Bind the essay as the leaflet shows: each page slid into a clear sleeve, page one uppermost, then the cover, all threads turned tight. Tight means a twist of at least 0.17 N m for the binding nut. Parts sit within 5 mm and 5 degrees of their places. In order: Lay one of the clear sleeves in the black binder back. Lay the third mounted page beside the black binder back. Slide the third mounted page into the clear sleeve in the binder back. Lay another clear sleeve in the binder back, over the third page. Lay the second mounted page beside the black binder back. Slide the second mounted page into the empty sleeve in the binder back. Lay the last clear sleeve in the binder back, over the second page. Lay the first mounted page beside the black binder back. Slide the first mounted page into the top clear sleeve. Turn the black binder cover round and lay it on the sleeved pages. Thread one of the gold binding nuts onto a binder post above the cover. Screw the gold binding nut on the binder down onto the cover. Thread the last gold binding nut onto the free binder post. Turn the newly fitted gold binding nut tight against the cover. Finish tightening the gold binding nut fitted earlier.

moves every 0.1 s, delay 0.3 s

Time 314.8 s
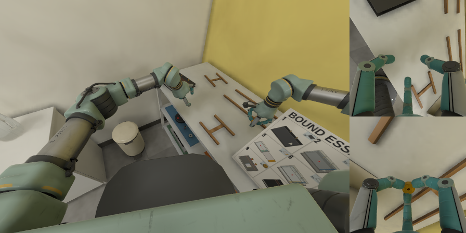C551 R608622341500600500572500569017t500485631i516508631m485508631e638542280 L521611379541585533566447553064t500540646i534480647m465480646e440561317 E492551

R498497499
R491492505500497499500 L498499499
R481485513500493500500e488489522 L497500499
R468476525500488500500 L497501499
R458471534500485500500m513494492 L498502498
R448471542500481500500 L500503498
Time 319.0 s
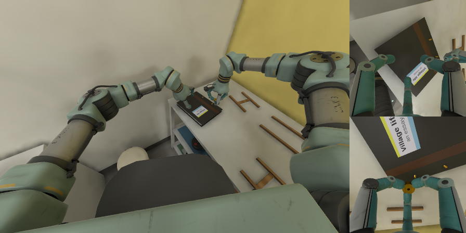C551 R564618378500600500521500598017t500485631i516508631m485508631e600537320 L522614378541585533566447553064t500540646i534480647m465480646e440563315 E492551

hold
hold
hold
hold
hold
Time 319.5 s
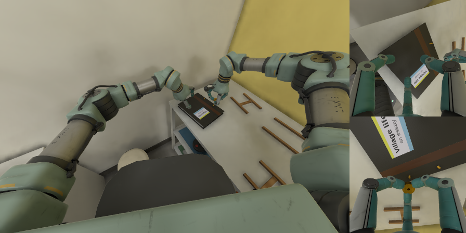C551 R564617379500600500522500598017t500485631i516508631m485508631e600537321 L521614378541585533566447553064t500540646i534480647m465480646e440563316 E492551

hold
hold
hold
hold
R499500499 L499500499
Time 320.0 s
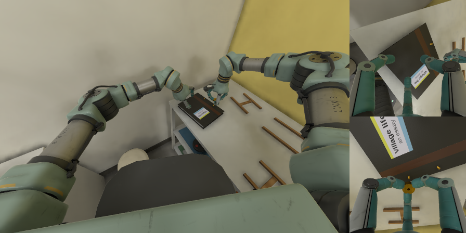C551 R564618379500600500521500598017t500485631i516508631m485508631e600537321 L521614378541585533566447553064t500540646i534480647m465480646e440563316 E492551

R499507500 L498507500
R500514500 L498514502
R500519501 L498518502
R500519501 L499517502
R499516501 L499513500
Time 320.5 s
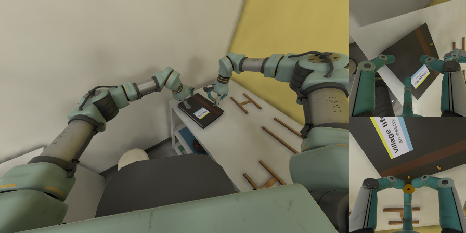C551 R564619379500600500521500598017t500485631i516508631m485508631e599538321 L521615378541585533566447553064t500540646i534480647m465480646e440563316 E492551

R499511499 L499510499500500500500
R499508499 L499508498
R499505499 L499507498
Li501499500
R500503499i483491486m514492491
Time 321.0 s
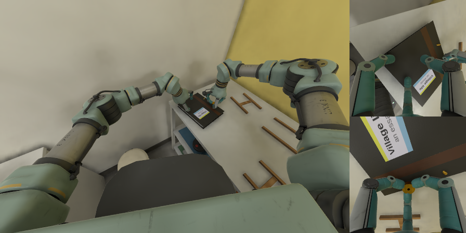C551 R564626380500600500521500598017t500485631i516508631m485508631e598542322 L521622379541585533566447553063t500540646i534480647m465480646e442567315 E492551

Rt500510495i482491486 Lm500498501
R500503498t500510494m515492490
Rt500511494i482491486m516492490 Li501496501m500497501
hold
R500499498 L500501499i501495501m499496501
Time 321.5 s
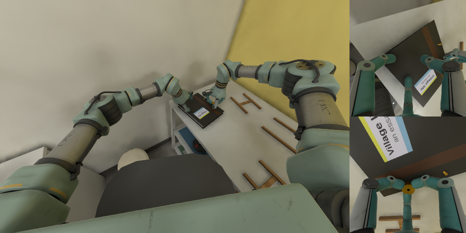C551 R564627381500600500522500598017t500485630i515508630m485507631e598543323 L521623380541585533566447553062t500540646i535482646m466482646e442568316 E492551

R500492499 L500495499m499495502
R500486499 L499490499
R499480499t500510494i484491488m515493490 L499485499i501495501
R499480498t500507496i488493492m511496493 L499485498i500499501
Rt500506496i489493493m511496494 L499488497i500502500m500501499
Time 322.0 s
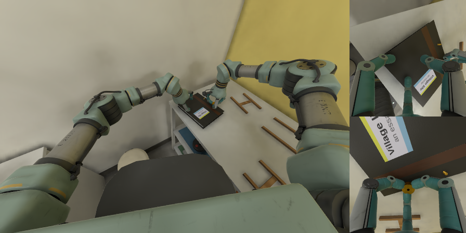C551 R564626380500600500521500598017t500485631i515509630m485507631e598543323 L521622380541585533566447553063t500540646i534480646m466480647e442568315 E492551

Lm500502499
Lm500502499
R499498499
hold
hold
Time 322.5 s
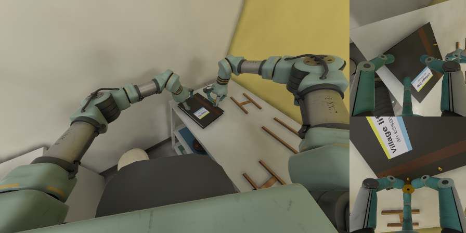C551 R564621380500600500521500598018t500484631i516508631m485508632e599539322 L521618379541585533566447553065t500540646i535479647m465479647e441565316 E492551

hold
hold
R499498498 L499498499
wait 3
R499506498 L499503499
R499513499 L499508499
R500516499 L499511499
R500513499 L500511499
